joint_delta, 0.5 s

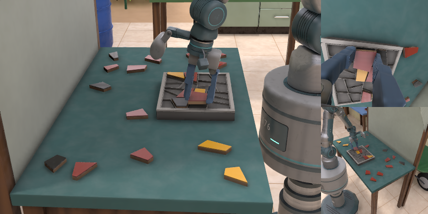R joints 3 12 137 -14 22 132, 420 -45 66, 16 -10 -98, 83 -53 19, 48. Torso joints 140. Base. Camera 870 1006 604, -29 -85 -45, -94 33 -2

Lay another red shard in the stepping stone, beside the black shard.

R499507500494495508495 B500500500
